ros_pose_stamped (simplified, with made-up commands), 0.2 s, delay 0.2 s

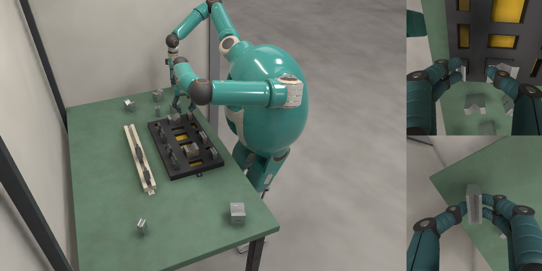R 258 -485 80, 1 -1 -100, 37 93 -1, 13, tips 0 -15 144, 12 15 146, -12 15 146. L 313 -142 106, -5 1 -100, 100 -1 -5, 35, tips 0 26 145, 12 -26 147, -12 -25 147. Base. Camera 689 1041 926, -29 -73 -62, -93 37 -1
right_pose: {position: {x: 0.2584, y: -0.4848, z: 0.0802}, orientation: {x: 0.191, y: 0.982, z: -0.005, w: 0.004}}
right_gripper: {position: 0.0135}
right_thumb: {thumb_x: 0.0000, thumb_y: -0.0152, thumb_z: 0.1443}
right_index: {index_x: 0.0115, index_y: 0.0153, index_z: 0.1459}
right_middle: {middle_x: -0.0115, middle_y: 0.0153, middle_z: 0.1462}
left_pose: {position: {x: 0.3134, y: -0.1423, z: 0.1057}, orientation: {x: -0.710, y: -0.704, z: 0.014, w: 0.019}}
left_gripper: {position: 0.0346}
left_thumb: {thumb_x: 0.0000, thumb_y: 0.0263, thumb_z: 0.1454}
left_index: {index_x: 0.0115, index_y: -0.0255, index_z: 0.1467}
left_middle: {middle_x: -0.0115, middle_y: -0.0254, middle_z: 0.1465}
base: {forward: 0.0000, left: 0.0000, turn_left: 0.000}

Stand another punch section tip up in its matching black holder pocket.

right_pose: {position: {x: 0.2755, y: -0.4096, z: 0.1362}, orientation: {x: 0.304, y: 0.953, z: -0.003, w: 0.005}}
right_gripper: {position: 0.0002}
right_thumb: {thumb_x: 0.0000, thumb_y: 0.0147, thumb_z: 0.1267}
right_index: {index_x: 0.0115, index_y: -0.0081, index_z: 0.1344}
right_middle: {middle_x: -0.0115, middle_y: -0.0092, middle_z: 0.1347}
left_pose: {position: {x: 0.3744, y: -0.0728, z: 0.1151}, orientation: {x: -0.710, y: -0.704, z: 0.008, w: 0.016}}
left_gripper: {position: 0.0353}
left_thumb: {thumb_x: 0.0000, thumb_y: 0.0268, thumb_z: 0.1455}
left_index: {index_x: 0.0115, index_y: -0.0253, index_z: 0.1461}
left_middle: {middle_x: -0.0115, middle_y: -0.0254, middle_z: 0.1462}
base: {forward: -0.0001, left: 0.0002, turn_left: 0.000}
